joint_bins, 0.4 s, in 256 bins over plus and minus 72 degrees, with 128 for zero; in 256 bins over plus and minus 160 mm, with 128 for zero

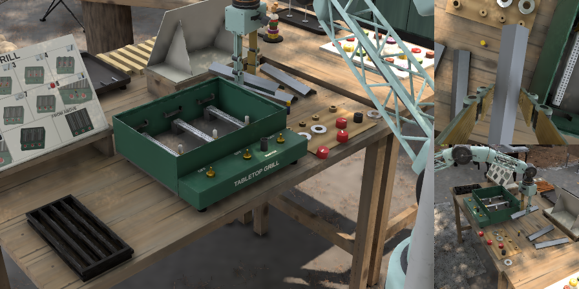R joints 20 64 45 0 71 -29, 1031 -370 154, 1 -1 -100, -15 99 -1, 55. Torso joints 148. Base. Camera -400 969 1043, 66 -55 -51, -65 -76 -2

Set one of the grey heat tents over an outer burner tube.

125 115 147 128 123 137 66 128 128 128 128
